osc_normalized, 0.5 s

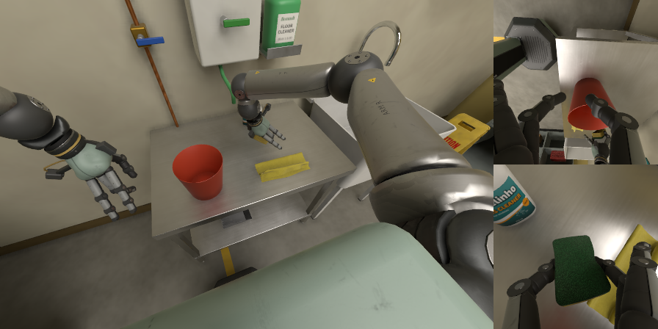R 656 -297 93, 25 -40 -88, -80 -60 5, 47, tips 0 -33 145, 23 92 138, 0 31 147, -23 97 134. L 477 189 231, -1 -27 -96, 100 -2 0, 29, tips 0 24 145, 23 -103 129, 0 -23 147, -23 -102 130. Camera 127 -25 631, 58 -21 -79, -34 -94 0

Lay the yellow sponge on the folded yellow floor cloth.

[-0.269, -0.169, 0.010, -0.005, 0.033, -0.570, 0.49, 0.000, -0.016, -0.001, 0.000, 0.005, -0.006, 0.000, 0.033, 0.003, 0.000, 0.017, -0.009, 0.000, 0.000, 0.000, 0.000, 0.000, 0.000, 0.53, 0.000, 0.000, 0.000, 0.000, 0.000, 0.000, 0.000, 0.000, 0.000, 0.000, 0.000, 0.000]
